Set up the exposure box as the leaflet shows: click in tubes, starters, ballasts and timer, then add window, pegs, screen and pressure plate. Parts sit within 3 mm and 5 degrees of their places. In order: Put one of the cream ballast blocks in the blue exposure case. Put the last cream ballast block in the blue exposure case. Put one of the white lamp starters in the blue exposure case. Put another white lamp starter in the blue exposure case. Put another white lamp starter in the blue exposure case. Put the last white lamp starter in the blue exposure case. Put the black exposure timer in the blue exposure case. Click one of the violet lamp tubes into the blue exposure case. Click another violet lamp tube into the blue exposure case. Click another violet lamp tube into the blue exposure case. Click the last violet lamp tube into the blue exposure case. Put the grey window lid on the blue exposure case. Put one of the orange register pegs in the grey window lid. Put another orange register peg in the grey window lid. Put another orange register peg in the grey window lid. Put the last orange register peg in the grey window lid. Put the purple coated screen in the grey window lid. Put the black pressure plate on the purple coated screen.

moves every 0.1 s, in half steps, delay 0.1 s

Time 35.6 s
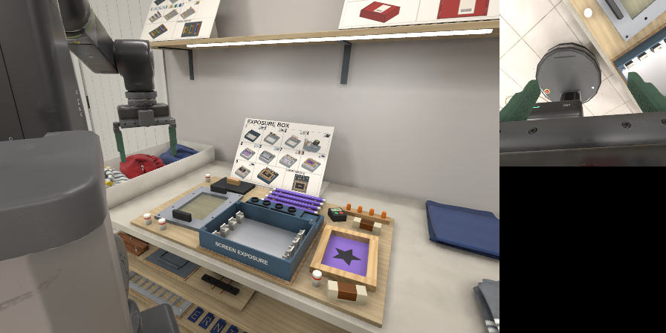C520 R436552411500600500588500548110e441456326

hold
R499500498 B500500497
B502500490
B503500481
B505501471
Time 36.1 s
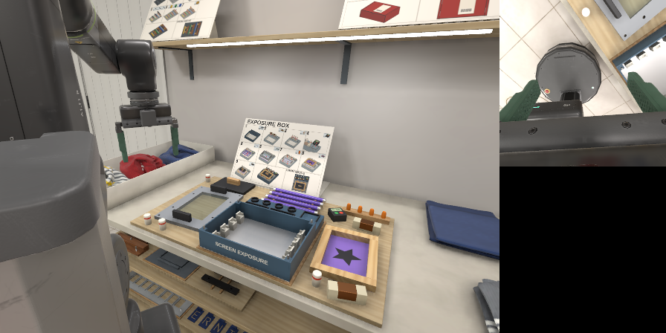C520 R439552411500600500589500545110e441456327

B506501462
B508501453
B509501445
B510501438
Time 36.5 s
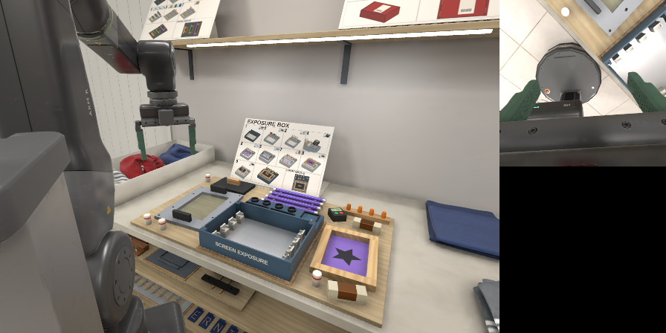C520 R452552415500600500595500533110e443456331

B511500432
B511500427
B512501423
B513501420
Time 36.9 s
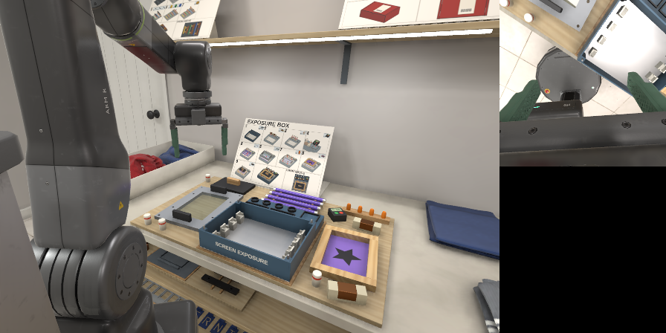C520 R474552416500600500599500512110e447456336

B513501418
B513501418
B513501419
B513501421
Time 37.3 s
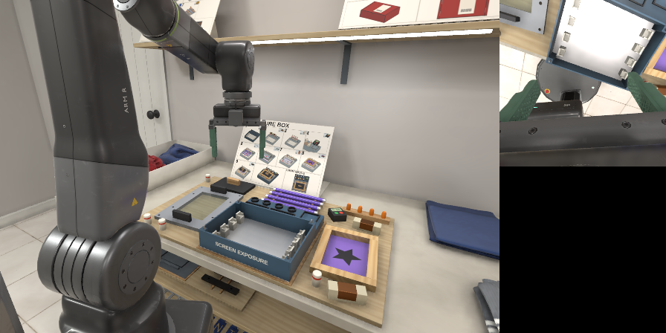C520 R498552412500600500599500487110e452456341

B512501424
B511501429
B510500434
B510500441
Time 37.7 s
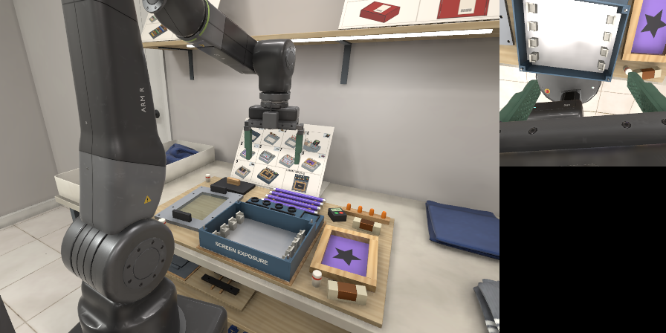C520 R518552403500600500594500466110e458456344

B509501448
B507501456
B505501465
B504500474
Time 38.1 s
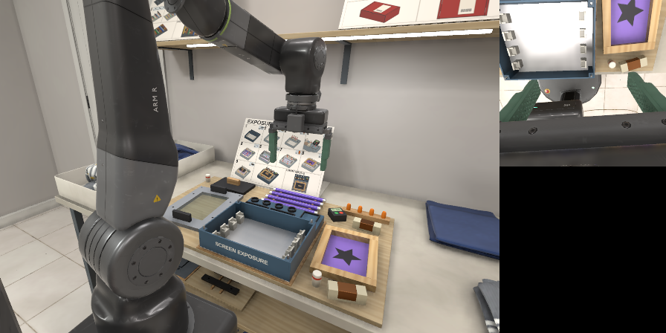C520 R530552396500600500589500454110e462456345

B503500484
hold
hold
hold
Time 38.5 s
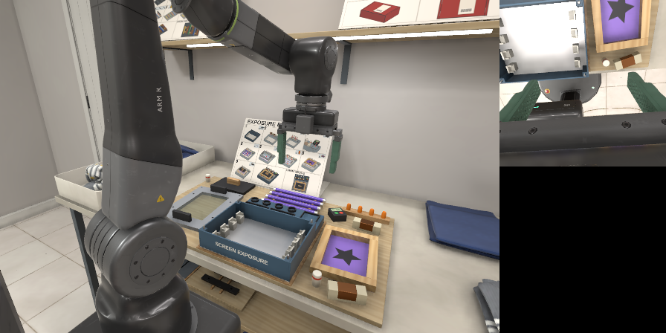C520 R532552394500600500587500451110e463456345

hold
hold
E508501
E532503
E565506
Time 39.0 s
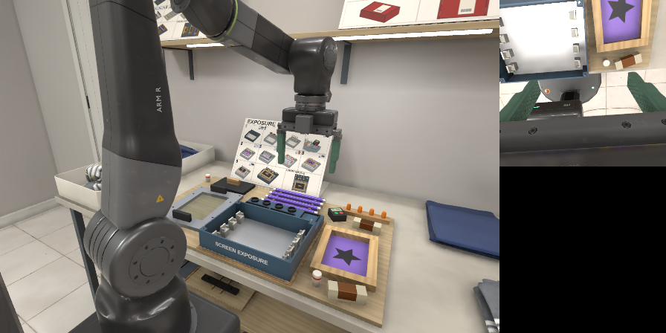C520 R532552394500600500587500451110e463456345

E598509
E619511
E624512
E610510
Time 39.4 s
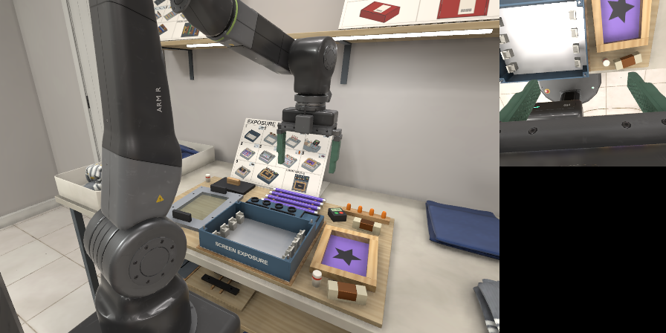C520 R532552394500600500587500451110e463456345

E581508
hold
hold
hold
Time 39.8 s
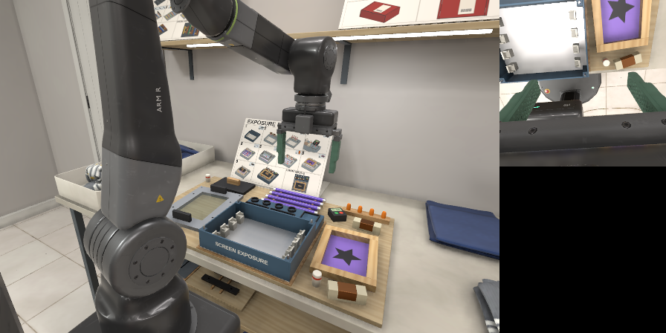C520 R532552394500600500587500451110e463456345

hold
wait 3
R499490498
R499478498500502500500
R501454497500504500500
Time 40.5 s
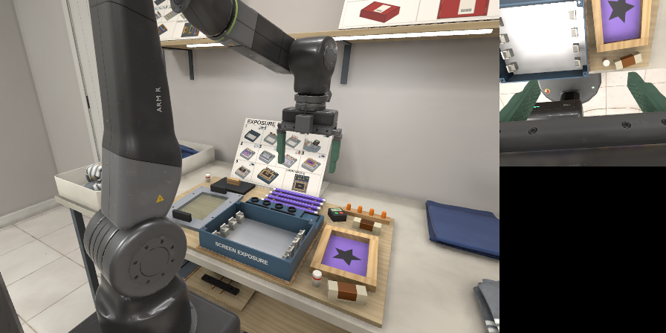C520 R532551394500600500587500451110e462455345

R501432497500506500460
R503418494500510500460
R505412493500516500460
R508416489500520500500
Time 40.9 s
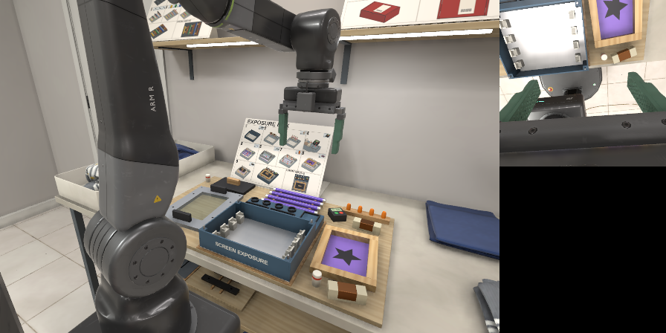C520 R533536393500600500584500446110e459455341

R510430485500524500460
R513470482500528500460
R514510481500530500469
R518546479500532500500
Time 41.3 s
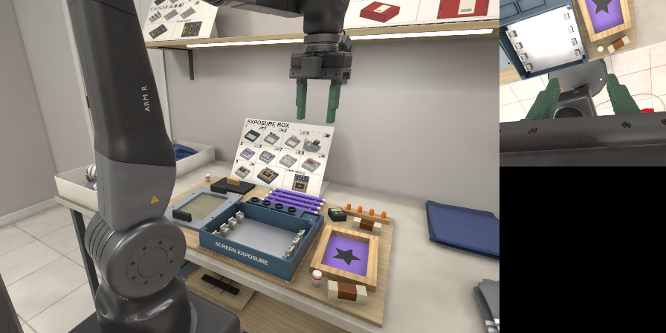C520 R535525390500600500572500431038e458455340

R518566474498532501500
R519574473500532500500
R521576472500532500500
R520576470500532500500
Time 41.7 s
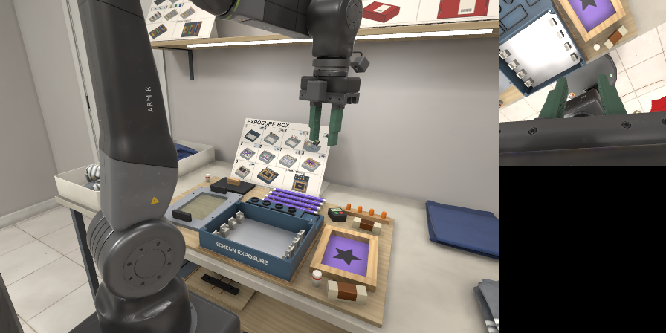C520 R539539385500600500553500415038e462455342

R520576470499532498500
R520576470499532498500
R520574470500532500500
R521574472500530500500
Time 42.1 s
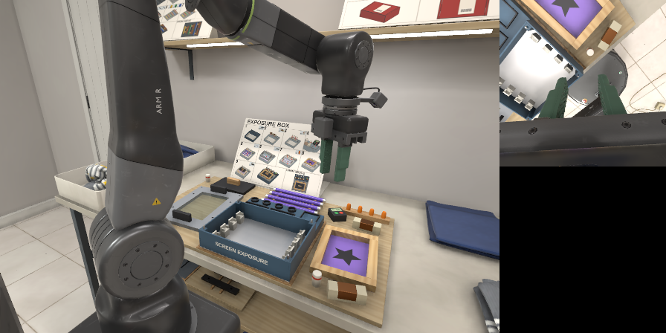C520 R544556378500600500532500405038e469456346

R521576472499530498500
R521576472499532498500
R519574473500532500500
R516574475500532500500
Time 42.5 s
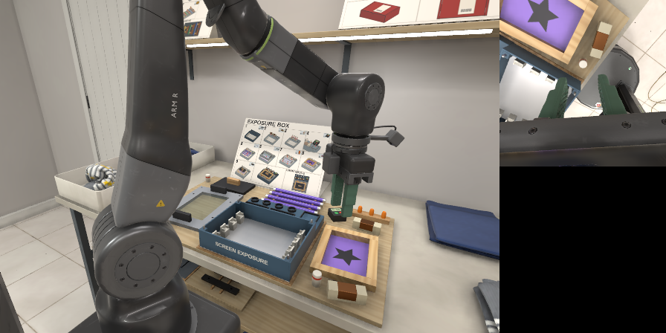C520 R549573372500600500508500400038e480459351

R513574479499530498500
R513574482499528498500
R510574485500526500500
R507574487500522500500
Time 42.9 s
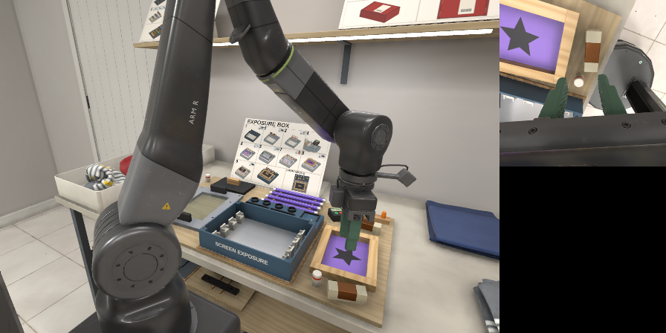C520 R552589368500600500486500401038e492463356

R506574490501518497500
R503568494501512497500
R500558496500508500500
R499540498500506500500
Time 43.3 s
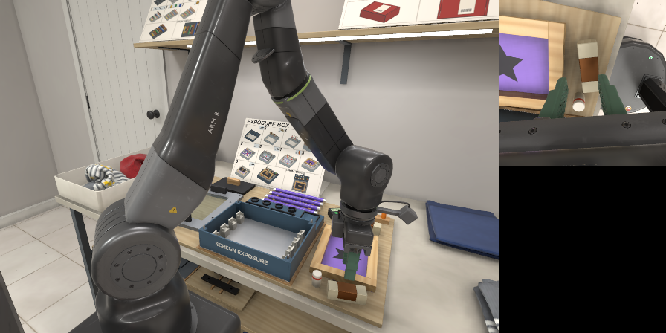C520 R554605366500600500475500403038e504469360

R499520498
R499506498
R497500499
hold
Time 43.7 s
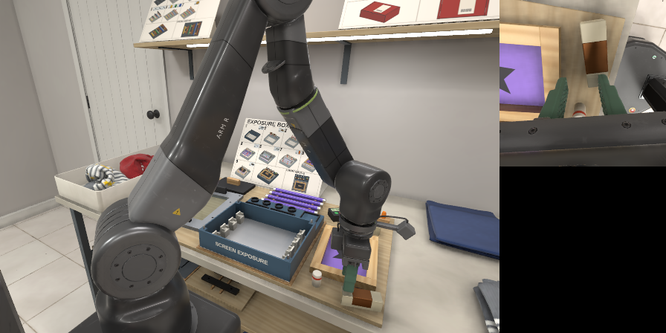C520 R554609366500600500473500404038e506471361

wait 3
R497498499
hold
R497498499
hold
hold
R497494499
R499490498
R507488492500498500500
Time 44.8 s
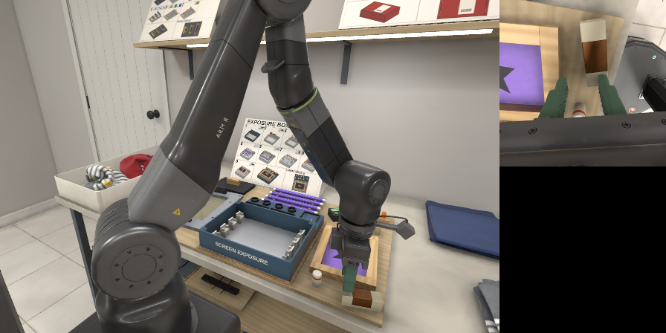C520 R554608366500600500473500404038e505470361

R514490483500496500500
R523498476500496500500
R527504471500494500500
R521508477
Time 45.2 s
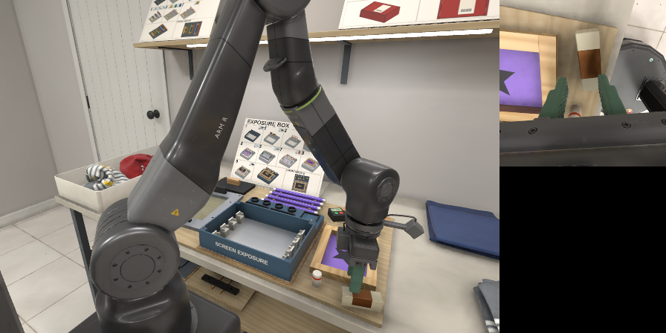C520 R558607362500600500475500403038e508471358

R511506487
R503504496499498498500
R499500498
hold
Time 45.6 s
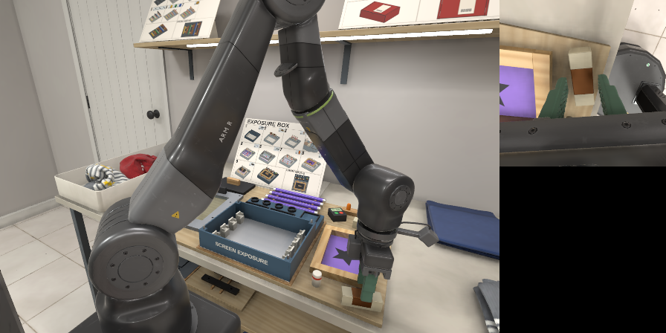C520 R560609359500600500478500403038e510472358

hold
R498504501
R497512499
R497524499
